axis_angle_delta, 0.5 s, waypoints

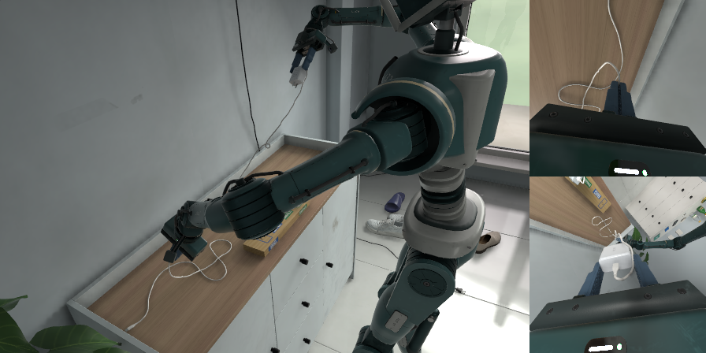R 482 -203 487, -1 78 -62, -88 29 38, 52. L 562 394 134, 56 -2 -83, 83 1 56, 2. Base. Camera -104 895 809, 49 -71 -50, -84 -53 -8

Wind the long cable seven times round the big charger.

right position: -0.1 -0.9 0.6; gripper: 1.2
left position: 0.0 0.0 0.0; gripper: 0.0
